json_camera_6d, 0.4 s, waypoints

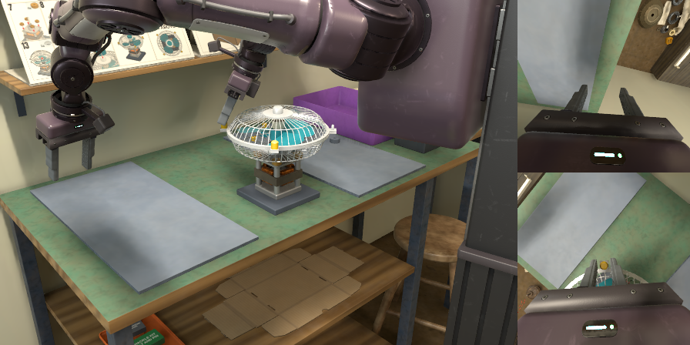R -83 -131 1237, -41 82 40, 9 -40 91, 24. L -360 -10 993, -22 80 56, -65 31 -69, 60. Base. Camera 589, -1 -91 -41
{"right": {"position": [-0.083, -0.131, 1.237], "rotation": [-0.907, -0.410, -0.096, 0.085, -0.402, 0.912], "gripper": 0.024}, "left": {"position": [-0.360, -0.010, 0.993], "rotation": [0.730, 0.514, -0.451, -0.649, 0.314, -0.693], "gripper": 0.060}, "base": [0.000, 0.000, 0.000]}

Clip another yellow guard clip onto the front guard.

{"right": {"position": [-0.082, -0.163, 1.228], "rotation": [-0.906, -0.411, -0.098, 0.085, -0.404, 0.911], "gripper": 0.030}, "left": {"position": [-0.360, -0.009, 0.994], "rotation": [0.730, 0.514, -0.451, -0.649, 0.313, -0.693], "gripper": 0.060}, "base": [0.000, 0.000, 0.000]}
